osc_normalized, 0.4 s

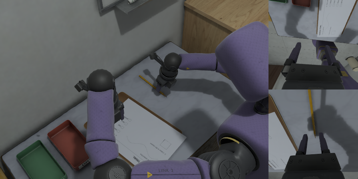R 525 -98 51, 25 3 -97, -1 -100 -3, 33. L 399 242 279, 0 0 -100, 0 -100 0, 68. Camera -9 461 972, 50 -39 -77, -66 -75 -6

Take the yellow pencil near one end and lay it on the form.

[0.014, -0.010, 0.002, -0.040, -0.007, -0.003, 0.04, 0.000, 0.000, 0.000, 0.000, 0.000, 0.000, -1.00]
